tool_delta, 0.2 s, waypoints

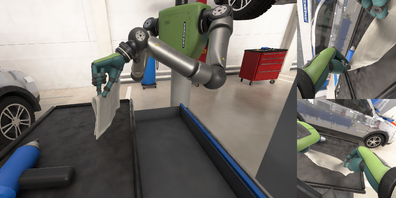R -153 156 588, -9 92 -38, -100 -8 5, 0, tips 15 45 125, 16 61 126, 7 45 63, -10 43 56, -22 42 51. L -162 156 420, -13 83 -54, 99 10 -9, 0, tips 15 -40 125, 16 -55 126, 6 -45 63, -10 -43 56, -22 -42 51. Camera 1163, -2 40 92, 100 4 0

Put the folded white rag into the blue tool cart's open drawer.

R500474497502500495500t505538478i507462480m500500500r500500500l500500500 L501533496496504495500t506459477i509541475m500500500r500500500l501501500
